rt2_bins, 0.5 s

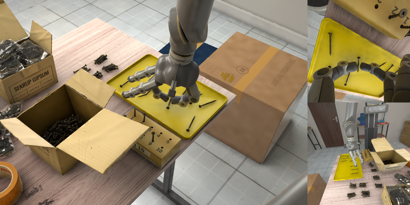R 619 -190 777, 13 0 -99, 78 61 10, 6, tips 0 -15 158, 30 122 159, 0 13 160, -30 125 157. Camera 107 292 1487, 54 -44 -72, -61 -79 4

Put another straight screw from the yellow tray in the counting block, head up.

0 127 130 114 128 128 128 247 128 129 128 128 128 128 128 127 128 128 128 128
